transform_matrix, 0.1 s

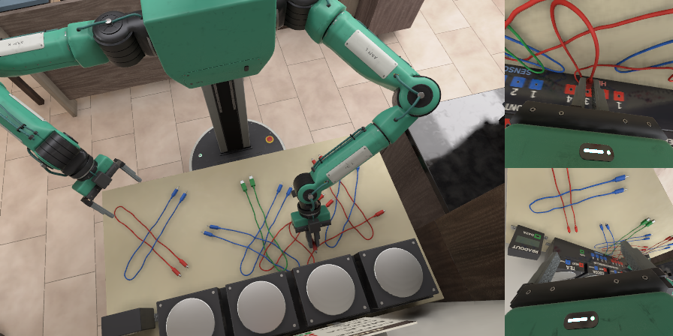R 427 -352 258, 34 36 -87, -72 69 0, 110. L 647 160 54, 63 0 -78, 0 100 1, 11. Base. Camera 801 -32 1098, -40 5 -91, 23 97 -4
right matrix: -0.602 -0.721 0.345 0.427 -0.624 0.693 0.360 -0.352 -0.498 0.001 -0.867 0.258; gripper: 0.110
left matrix: -0.777 0.004 0.629 0.647 0.009 1.000 0.004 0.160 -0.629 0.009 -0.777 0.054; gripper: 0.011
base: 0.000 0.000 0.000

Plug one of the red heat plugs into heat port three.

right matrix: -0.601 -0.721 0.345 0.426 -0.625 0.693 0.359 -0.352 -0.498 0.001 -0.867 0.258
left matrix: -0.777 0.002 0.630 0.648 0.006 1.000 0.004 0.160 -0.630 0.006 -0.777 0.053; gripper: 0.000
